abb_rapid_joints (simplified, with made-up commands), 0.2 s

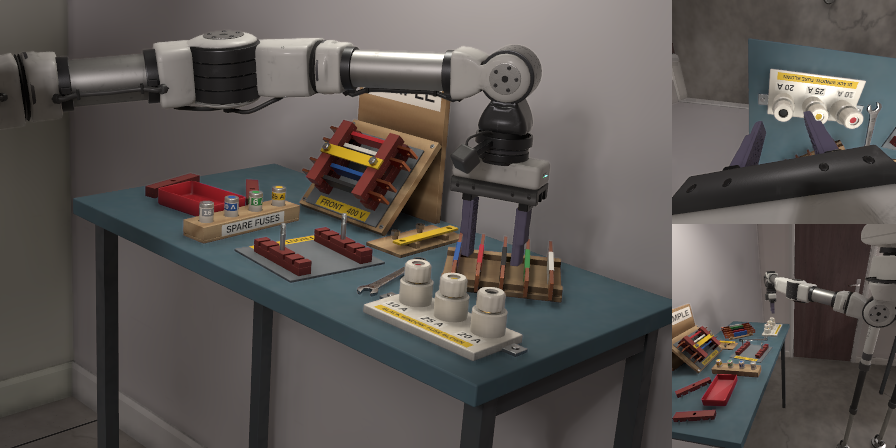R joints 42 96 91 41 85 94 98, 557 -619 125, -1 0 -100, 1 100 0, 54. Torso joints 652. Camera -738 -1014 573, 86 41 -30, 44 -89 5
MoveAbsJ [42.3,96.1,90.9,40.8,85.0,94.1,97.5], v10, fine, tool0;
g_MoveTo 54.1;
Set_torso [651.9];

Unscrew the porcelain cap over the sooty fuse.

MoveAbsJ [42.8,94.8,91.2,39.6,85.7,93.1,115.8], v30, fine, tool0;
